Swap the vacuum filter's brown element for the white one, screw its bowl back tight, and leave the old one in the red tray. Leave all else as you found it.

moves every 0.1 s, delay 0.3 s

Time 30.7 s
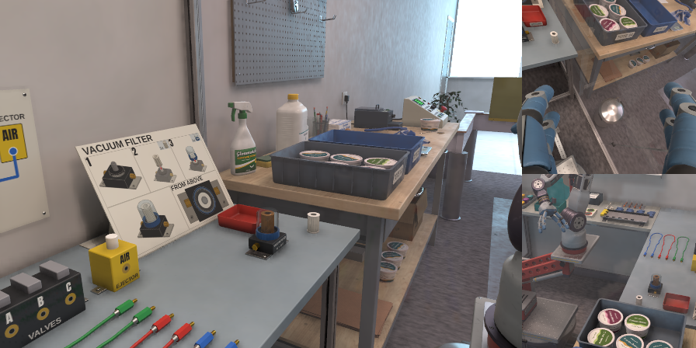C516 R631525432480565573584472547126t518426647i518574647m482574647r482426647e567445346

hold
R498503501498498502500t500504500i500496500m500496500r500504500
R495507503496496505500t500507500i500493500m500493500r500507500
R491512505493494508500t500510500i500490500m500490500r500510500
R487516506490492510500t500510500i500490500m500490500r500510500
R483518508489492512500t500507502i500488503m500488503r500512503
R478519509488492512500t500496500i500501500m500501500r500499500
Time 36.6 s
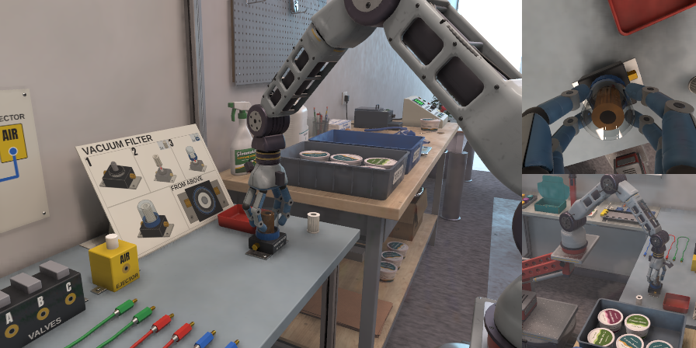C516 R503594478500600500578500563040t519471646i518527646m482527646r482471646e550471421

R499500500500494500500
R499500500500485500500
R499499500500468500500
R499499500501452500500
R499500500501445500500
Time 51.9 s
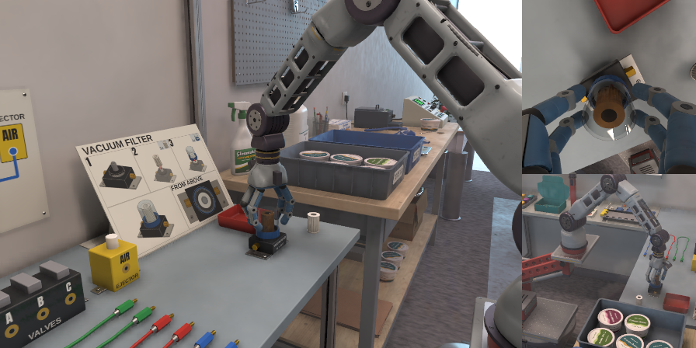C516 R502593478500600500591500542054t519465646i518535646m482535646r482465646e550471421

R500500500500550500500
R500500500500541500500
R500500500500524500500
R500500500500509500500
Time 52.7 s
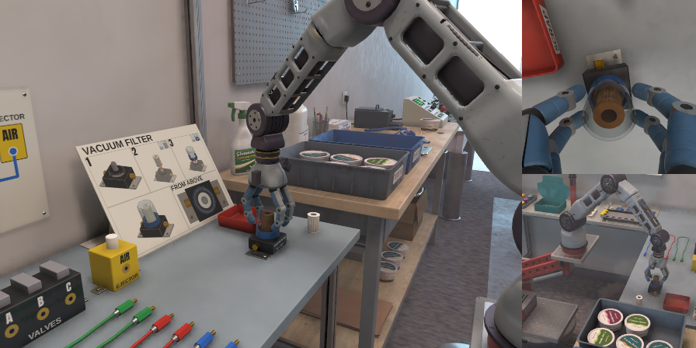C516 R502593478500600500578500437054t519465646i518535646m482535646r482465646e550471421

Rt500508500i500492500m500492500r500508500
R500500500500498500500t500510500i500489500m500489500r500510500
R500500500500488500500t500505499i500491498m500491498r500509498
R500500500500475500500t500516495i500475492m500475492r500526491
R500500500500461500500t500528489i500461482m500460482r500541481
R500500500500450500500t500530487i500458479m500458479r500543478
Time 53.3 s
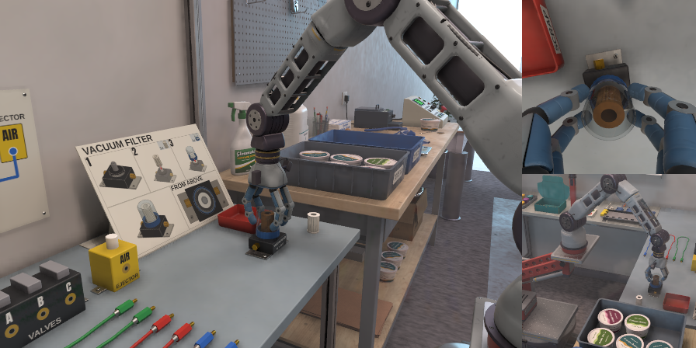C516 R502593478500600500578500438043t519471646i518530647m482530647r482470647e550471421

R500500500500445500500t499529488i500459480m500459480
R500499500500444500500t499528488r500542479
R500499500500444500500
R500499500500444500500
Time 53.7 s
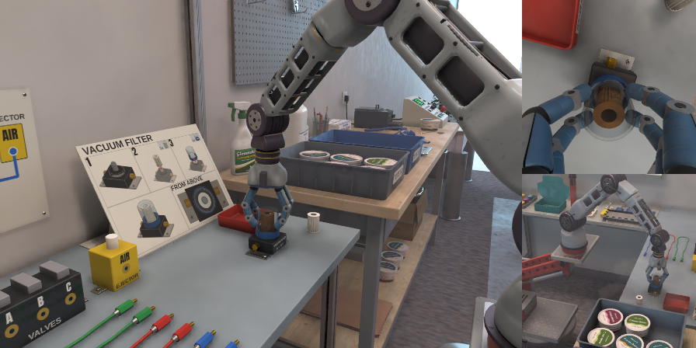C516 R502593478500600500599500486039t519473646i518528646m482528646r482472646e550471421

R500499500500443500500
R500499500500443500500
R500499500500444500500
R500499500500444500500
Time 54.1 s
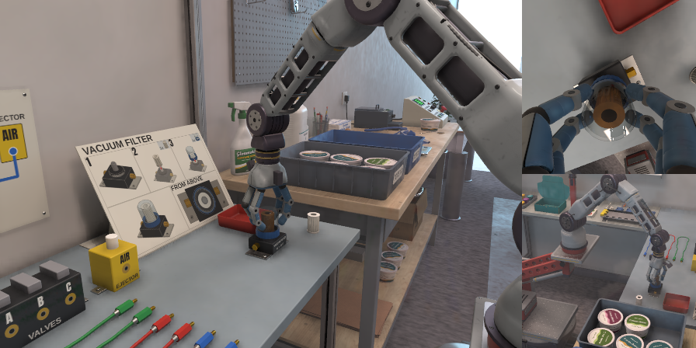C516 R502593478500600500578500563039t519473645i518528646m482528646r482473646e550471421

R500499500500444500500
R500499500500444500500
R500499500500444500500
R500499500500444500500
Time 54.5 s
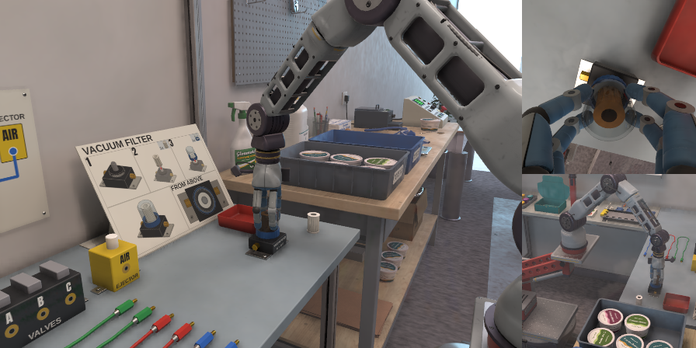C516 R502593478500600500507500600039t519473645i518528646m482528646r482473646e550471421

R500499500500444500500
R500499500501443500500
R500499500501443500500
R500499500500444500500
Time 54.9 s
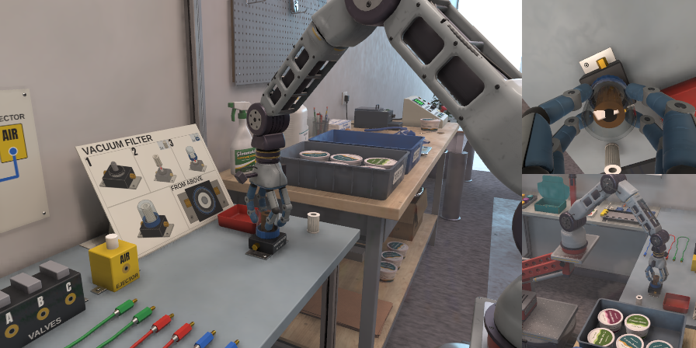C516 R502593478500600500431500573039t519473645i518528646m482528646r482473646e550471421

R500499500500444500500
R500499500500444500500
R500499500501444500500
R500499500501444500500
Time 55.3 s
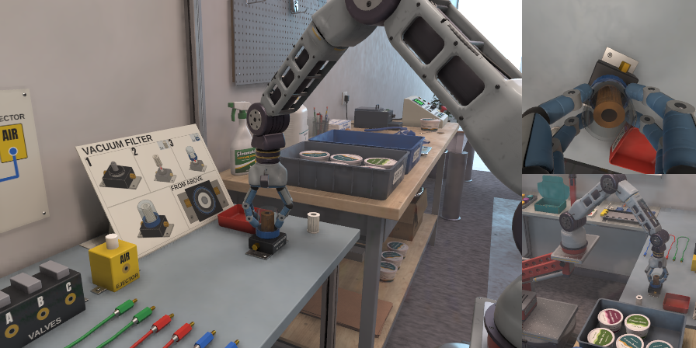C516 R502593478500600500400500499039t519473645i518528646m482528646r482473646e550471421

R500499500500443500500
R500498500500443500500
R500498500501444500500
R500498500501445500500
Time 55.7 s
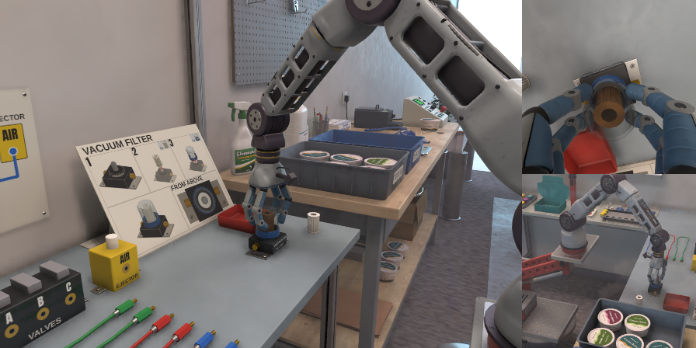C516 R502593478500600500433500426039t519473645i518528646m482528646r482473646e550471421

R500498500500450500500
R500497500500459500500
R500497500500476500500
R500498500500491500500
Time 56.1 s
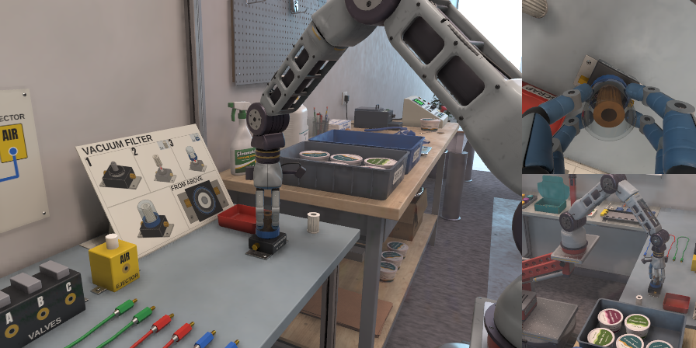C516 R502593478500600500509500400039t519473645i518528646m482528646r482473646e550471421

hold
hold
Rt499521493i501468487m501468487r501533487
Rt500507498i500488497m500488497r500512497
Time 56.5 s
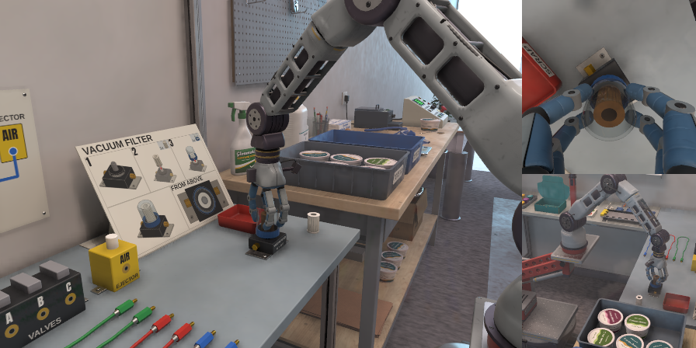C516 R502593478500600500546499411039t519473645i518528646m482528646r482473646e550471421

Rt500499500i500500501m500500501r500500501
Ri500501500m500501500r500499500
hold
R501499500500502500500t500500499i500500499m500500499r500500499
R501499499500512500500t500498499i500502499m500502499r500498499
R500500499500525500500t500497500i500503500m500503500r500497500
R500501500500539500500t500497500i500503500r500497500
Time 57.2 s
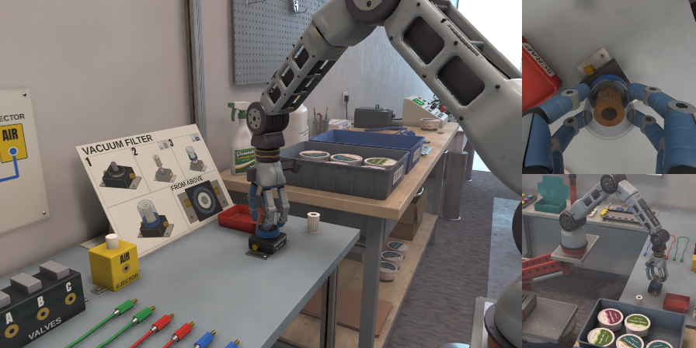C516 R502592478500600500546500411044t520471646i518530646m482530647r482470647e550471421

R500501500500550500500m500501500
R500501500500555500500m500501500
R500501500500556500500t499499501r500499500
R500501500500556500500
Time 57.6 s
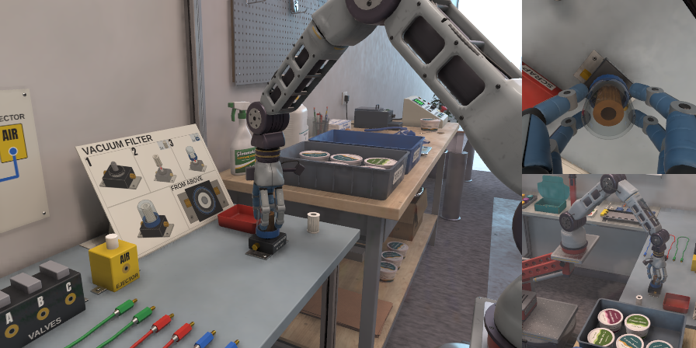C516 R502592478500600500514500401049t520468645i518533646m482533646r482467646e550471421

R500500500500556500500t499499501i500501500m500501500
R500500500500556500500
R500500500500556500500
R500500500500556501500
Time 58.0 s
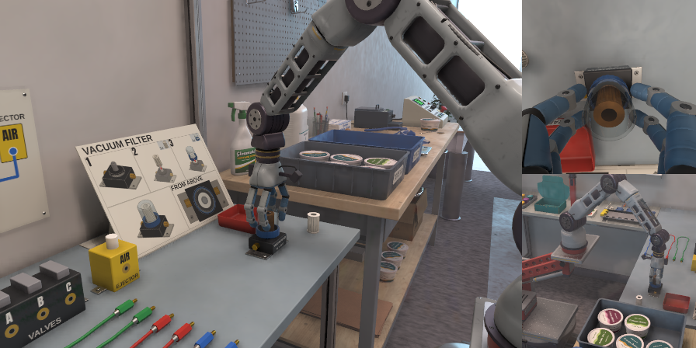C516 R502592478500600500437500422051t519466646i518533646m482533646r482466646e550471421

R500500500500556501500
R500500500500556500500
R500500500499556500500
R500500500500556500500
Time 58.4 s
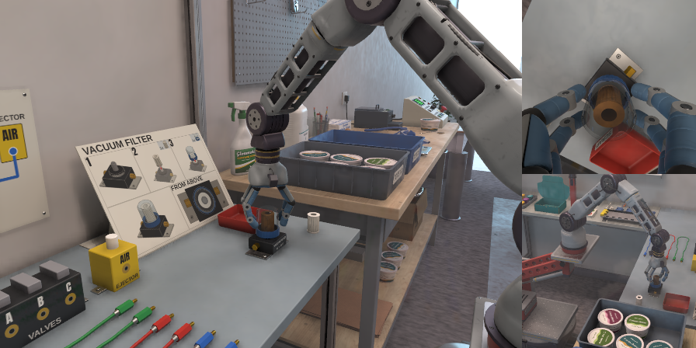C516 R502592478500600500400500493052t519466646i518534646m482534646r482466646e550471421

R500500500500556500500
R500500499500556501500
R501500500500557501500
R500500500500556500500
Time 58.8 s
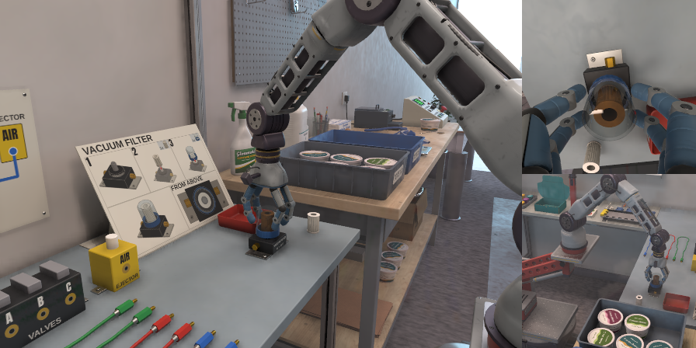C516 R503592478500600500427500568052t519466646i518534646m482534646r482466646e550471421

R500500500500556500500
R500500500500556500500
R500500500500556500500
R500500500500556500500
